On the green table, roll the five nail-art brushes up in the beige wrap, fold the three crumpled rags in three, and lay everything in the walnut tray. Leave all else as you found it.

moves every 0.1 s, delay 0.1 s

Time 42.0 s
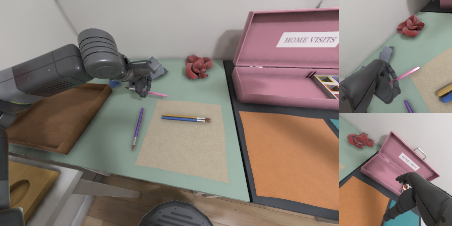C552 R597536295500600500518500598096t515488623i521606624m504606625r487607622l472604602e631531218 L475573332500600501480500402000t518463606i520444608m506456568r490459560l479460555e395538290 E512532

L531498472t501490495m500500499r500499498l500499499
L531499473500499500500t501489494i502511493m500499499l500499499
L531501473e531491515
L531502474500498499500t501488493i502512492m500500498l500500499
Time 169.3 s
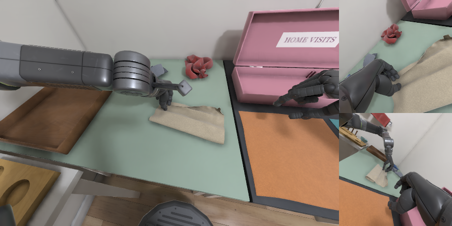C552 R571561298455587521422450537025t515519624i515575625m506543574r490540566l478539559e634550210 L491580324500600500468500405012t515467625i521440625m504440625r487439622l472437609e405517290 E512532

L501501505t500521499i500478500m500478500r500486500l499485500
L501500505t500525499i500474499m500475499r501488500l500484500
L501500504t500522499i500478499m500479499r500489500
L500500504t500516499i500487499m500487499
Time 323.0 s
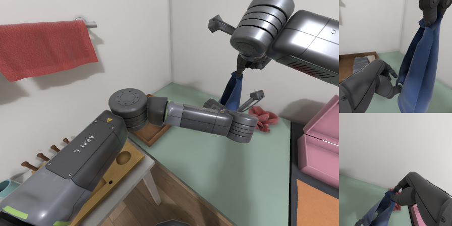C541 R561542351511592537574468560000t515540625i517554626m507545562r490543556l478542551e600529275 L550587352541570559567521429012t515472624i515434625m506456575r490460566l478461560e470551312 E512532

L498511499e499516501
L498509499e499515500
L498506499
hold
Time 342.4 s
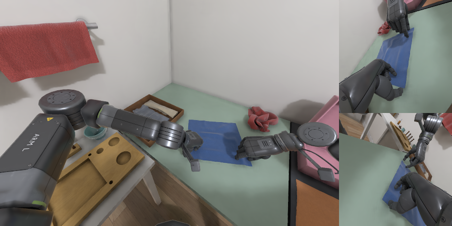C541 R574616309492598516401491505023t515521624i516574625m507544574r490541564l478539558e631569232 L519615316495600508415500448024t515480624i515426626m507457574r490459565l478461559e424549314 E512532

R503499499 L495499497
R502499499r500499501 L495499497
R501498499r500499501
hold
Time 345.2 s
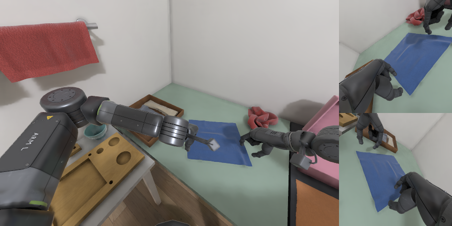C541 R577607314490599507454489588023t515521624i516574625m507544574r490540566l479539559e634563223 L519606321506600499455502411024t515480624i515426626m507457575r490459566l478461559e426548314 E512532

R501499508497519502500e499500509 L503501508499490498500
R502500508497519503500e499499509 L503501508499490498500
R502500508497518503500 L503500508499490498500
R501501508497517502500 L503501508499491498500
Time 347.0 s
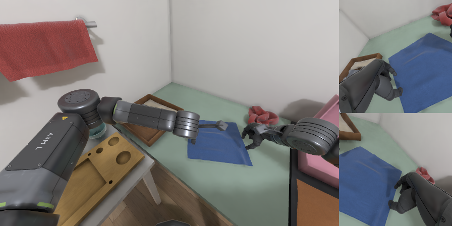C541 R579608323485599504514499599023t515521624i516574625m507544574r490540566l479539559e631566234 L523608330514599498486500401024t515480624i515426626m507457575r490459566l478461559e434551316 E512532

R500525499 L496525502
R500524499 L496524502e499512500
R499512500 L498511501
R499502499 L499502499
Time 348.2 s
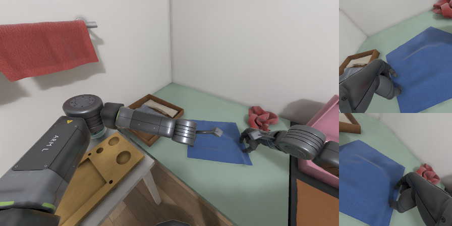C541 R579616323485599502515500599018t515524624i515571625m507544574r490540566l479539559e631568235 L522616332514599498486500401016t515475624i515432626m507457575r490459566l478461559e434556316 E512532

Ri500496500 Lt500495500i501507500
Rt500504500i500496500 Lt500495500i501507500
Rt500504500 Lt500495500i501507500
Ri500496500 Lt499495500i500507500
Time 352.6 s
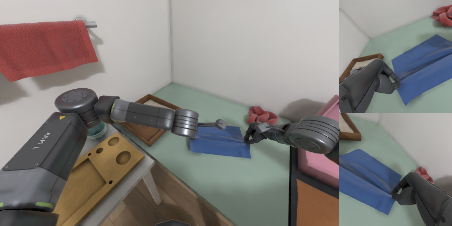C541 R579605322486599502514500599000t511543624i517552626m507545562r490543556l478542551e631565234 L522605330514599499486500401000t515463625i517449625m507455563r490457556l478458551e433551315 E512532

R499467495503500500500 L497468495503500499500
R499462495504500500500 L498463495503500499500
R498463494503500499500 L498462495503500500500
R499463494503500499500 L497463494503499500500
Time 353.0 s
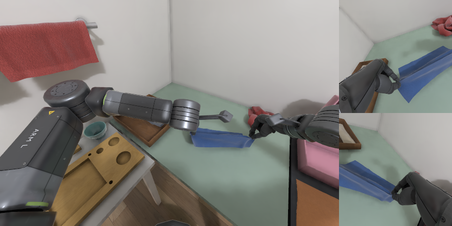C541 R579591320486599508515494599000t511543624i517552625m507545562r490543556l478542551e632561233 L522591329515599503486505401000t515463625i517449625m507455562r490457556l478458551e432542315 E512532

R498464494503500499500e501487498 L497464494503500500500e500478497
R499468494503500500500 L498469494503500500500
R498473494503500500500 L498473495503500500500
R499479496503500499500 L499479496503500499500
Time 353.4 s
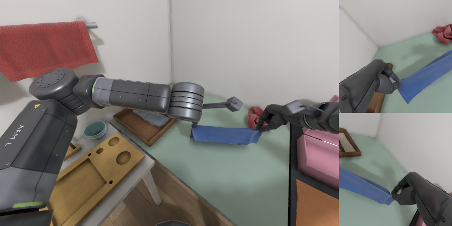C541 R579580319486598511514491599000t511543624i517552625m507545562r490543556l478542551e633557233 L521580327515599507486509401000t515463625i517449625m507455562r490457556l478458551e432536313 E512532

R499484497504500499500 L499483497503500499500
R499489499504500499500 L498489499503500500500
R499492499503500500500 L499493499503500500500
R499495500502500500500 L499496500
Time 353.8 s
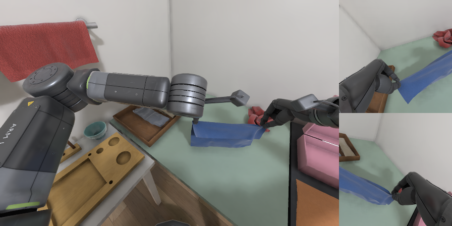C541 R579574318487598516514486598000t511543624i517551625m507545562r490543556l478542551e633556232 L521574326515598511486513402000t515463625i517449625m507455562r490457556l478458551e432532313 E512532

hold
hold
R499499499
hold
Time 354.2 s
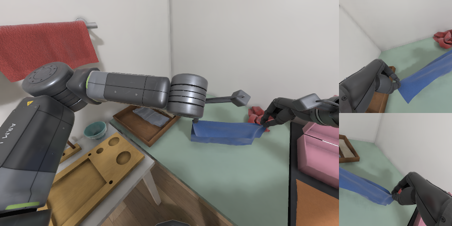C541 R579573318487598517514485598000t511543624i517551625m507545562r490543556l478542551e633556231 L521574327515598512486514402000t515463625i517449625m507455562r490457556l478458551e432532312 E512532

hold
hold
hold
hold
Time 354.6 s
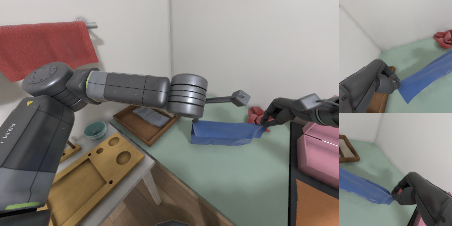C541 R579573318487598517514485598000t511543624i517551625m507545562r490543556l478542551e633556231 L521574327515598512486514402000t515463625i517449625m507455562r490457556l478458551e432532312 E512532

hold
hold
hold
hold
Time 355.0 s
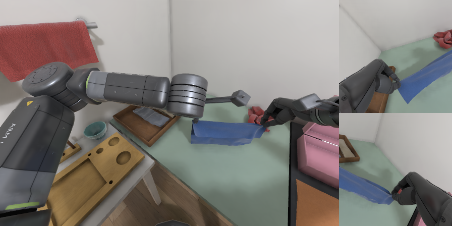C541 R579573318487598517514485598000t511543624i517551625m507545562r490543556l478542551e633556231 L521574327515598512487514402000t515463625i517449625m507455562r490457556l478458551e432532312 E512532

hold
hold
hold
hold
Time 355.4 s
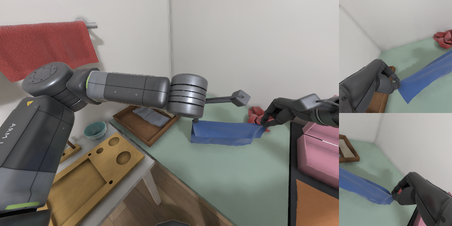C541 R579573318487598517514485598000t511543624i517551625m507545562r490543556l478542551e633556231 L521574327515598512487514402000t515463625i517449625m507455562r490457556l478458551e432532312 E512532

hold
hold
hold
hold
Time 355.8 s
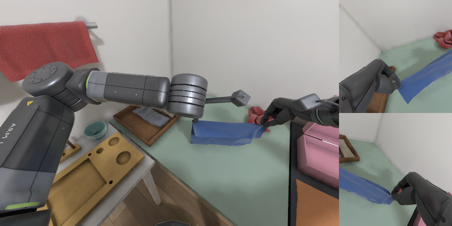C541 R579573318487598517514485598000t511543624i517551625m507545562r490543556l478542551e633556231 L521574327515598512486514402000t515463625i517449625m507455562r490457556l478458551e432532312 E512532

hold
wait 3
R499501500501500499500 L499501500502500499500
R499503502503500499500 L499503501503500499500
R500507504504500499500 L499508504504500499500
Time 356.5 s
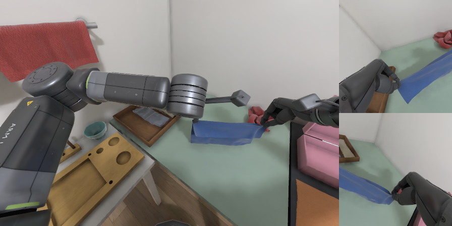C541 R579574318487598518514484598000t511543624i517551625m507545562r490543556l478542551e633556231 L521574327516598513487515402000t515463625i517449625m507455562r490457556l478458551e432532313 E512532

R501510507504500499500 L500511507505500500500
R501514510503500499500 L500514511505500500500
R501516513503500500500 L501515513505500499500
R501516516504500500500 L501516516505500499500e500508502
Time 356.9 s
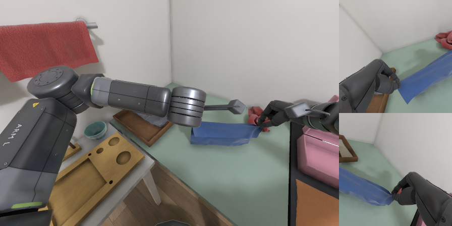C541 R579578321489597522514480597000t511543624i517551625m507545562r490543556l478542551e633558231 L522578330516597518486521403000t515463625i517449625m507455562r490457556l478458551e433535313 E512532

R502516519504500499500 L501517518505500499500
R502517521504500499500 L502517521505500499500
R502518523504500499500 L502518522504500499500
R503518524504500500500 L502518524505500499500
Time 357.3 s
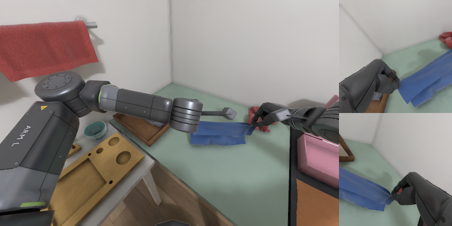C541 R580585329489596527514475596000t511543624i517551625m507545562r490543556l478542551e632561233 L523585337517595525487527405000t515463625i517449625m507455562r490457556l478458551e433539314 E512532

R503516524504500499500 L502516524505500499500
R503514523504500499500e496507512 L502515524505500499500e503511501
R502513523504500499500e495506512 L502513524505500499500e503509502
R503511522504500499500 L502512521505500499500e504508501
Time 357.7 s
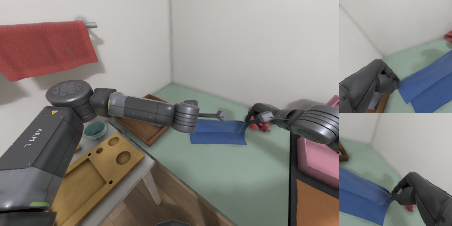C541 R582592340489594532513470594000t511543624i517551625m507545562r490543556l478542551e630565238 L524592348518593531487533407000t515463625i517449625m507455562r490457556l478458551e434545315 E512532

R502510520504500499500 L502510519505500499500
R502507516504500500500 L502507516505500499500
R501505513504500500500 L501505513505500499500
R501502509504500499500 L500502509505500499500
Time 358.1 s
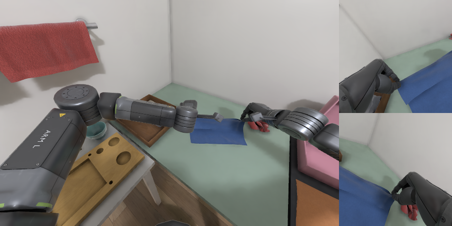C541 R583597347490593536513466593000t511543624i517551625m507545562r490543556l478542551e629568241 L526597356519591536487539409000t515463625i517449625m507455562r490457556l478458551e435548315 E512532

R500500506504501499500 L499501506504500499500
L499500503
R499499501
hold
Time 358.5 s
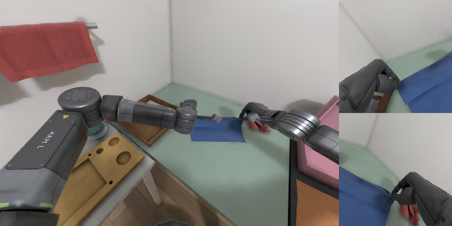C541 R584598351491591540513461591000t511543624i517551625m507545562r490543556l478542551e628570242 L526597359520589541488544411000t515463625i517450625m507455562r490457556l478458551e435550316 E512532

hold
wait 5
R500499499502499500500 L500501499505499499500
R500499498503499500500 L501503498509499499500
R500500497504499499500 L502506496512499499500
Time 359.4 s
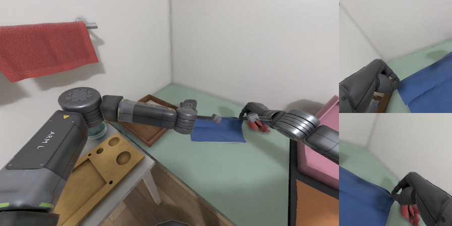C541 R584598351490591541513460591000t511543624i517551625m507545562r490543556l478542551e628570242 L526598359520587544489547412000t515463625i517450625m507455562r490457556l478458551e436551316 E512532

R499501497504499499500 L502507496512499499500
R499502497504498499500 L502509495512499498500e511511501
R500502498504498500500 L502507495511499498500
R500501498504499500500 L501506494511499498500
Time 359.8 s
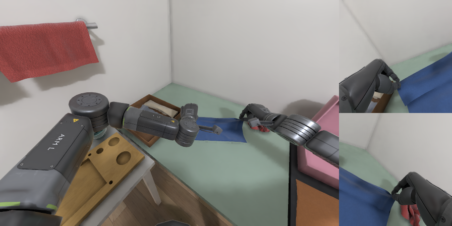C541 R584598350491589545511456589000t510543624i517551625m507545562r490543556l478542551e629571240 L527600358520580556490559420000t515464625i517450625m507455562r490457556l478458551e438555316 E512532

R499501497503499500500 L500505494511498499500
R498500498502499499500 L499503496507499499500
hold
L499499500
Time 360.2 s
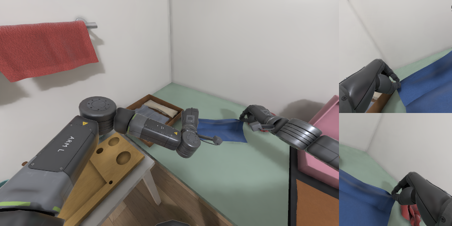C541 R584599350490587549509452587000t510543624i517551625m507545562r490543556l478542551e629572238 L528602357521571567493569428000t515464625i517450625m507455562r490457556l478458551e442559316 E512532

hold
hold
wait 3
R500498496501500500500 L499499496501500500500
R500499493502500500500 L499500493
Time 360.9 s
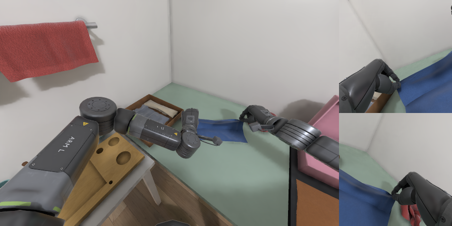C541 R584599350490587549509452587000t510543624i517551625m507545562r490543556l478542551e629572238 L528602357521571567493569428000t515464625i517450625m507455562r490457556l478458551e442559316 E512532

R500500490503500500500 L499501489502500500500
R500500488503500500500 L498501487
R499502485503500500500 L498502484e505502500
R499503484503500499500 L497503482501500500500e505502500
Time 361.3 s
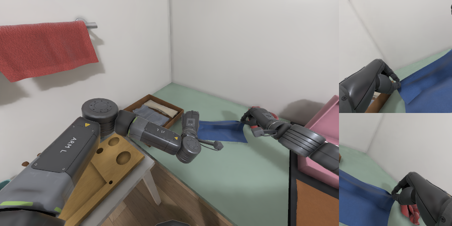C541 R584599346490585552509449586000t510543624i517551625m507545562r490543556l478542551e630573234 L528603353521570568493571430000t515464625i517450625m507455562r490457556l478458551e442560316 E512532

R499505483503500499500 L497504482502500500500e506504500
R499505485 L498504483e505506500
R499504490501500500500 L499502488
hold
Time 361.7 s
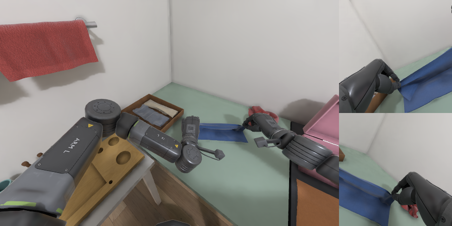C541 R584601340491583555509446584000t510543624i517551625m507545562r490543556l478542551e631573228 L527604346521569569492572431000t515464625i517450625m507455562r490457556l478458551e444561316 E512532

L498499499
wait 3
R499499499
L500497500501498501500
R499498500500500501500 L500494502502497504500
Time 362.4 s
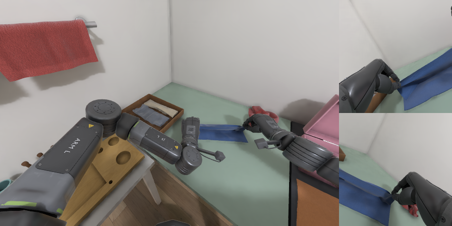C541 R584602340491583555509446584000t510543624i517551625m507545562r490543556l478542551e632573228 L527604346520569570493572431000t515464625i517450625m507455562r490457556l478458551e445561316 E512532

R499497501499500501500 L501491503502495506500
R500496501499499501500 L501489505503495507500
R500496502499499501500 L501490504502495508500
R500496502 L500491504502495508500
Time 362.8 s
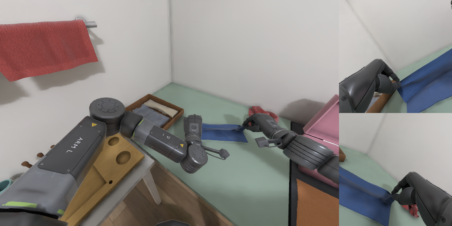C541 R584601340489584553509447585000t510543624i517551625m507545562r490543556l478542551e632572228 L527601348509568573490573433000t515464625i517450625m507455562r490457556l478458551e449559316 E512532

R499496502499500501500 L501493503502494507500
R499497502 L501495503503494507500e516494498
R500497502499499501500 L501497502503496506500
L500497501
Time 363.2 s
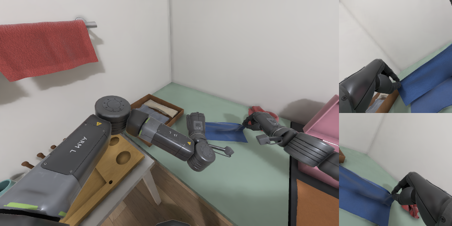C541 R584601341488584553509448585000t510543624i517551625m507545562r490543556l478542551e631572229 L528600349498566575488574434000t515464625i517450625m507455562r490457556l478458551e453558316 E512532

hold
R498498499
hold
hold
hold
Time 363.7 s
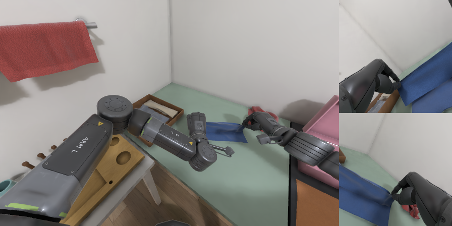C541 R584601342487584552509449585000t510543624i517551625m507545562r490543556l478542551e631572229 L528600349497566575487575435000t515464625i517450625m507455562r490457556l478458551e455557315 E512532

R500496503 L499497503501500499500
R500494506 L499495508501501498500
R500492511 L500494513502501498500
R500492513 L500495515502501498500
R501493514 L501498515503501497500
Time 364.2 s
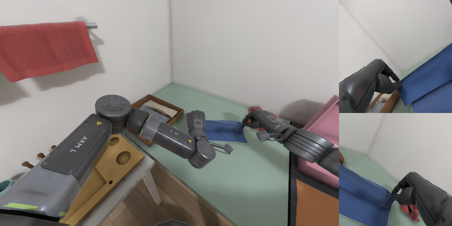C541 R585599344487584552509449585000t510543624i517551625m507545562r490543556l478542551e631572231 L528598352498565576488576436000t515464625i517450625m507455562r490457556l478458551e454557316 E512532

R501494513 L500500515503502497500
R500498510 L499505512502502497500e498503500
R500499508 L499507510502502498500
R499503505 L499511505502501498500
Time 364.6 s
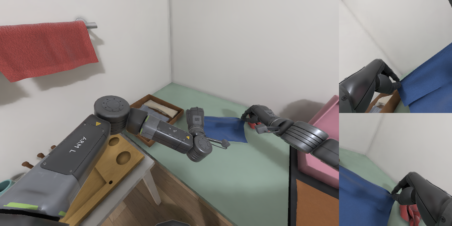C541 R585597349487584552509449585000t510543624i517551625m507545562r490543556l478542551e630572235 L529599358502562578489578438000t515464625i517450625m507455562r490457556l478458551e452558316 E512532

R499504503 L499512502502501498500
R499505500 L498512499502501498500
R499503499 L498509497
R499502498 L499506497
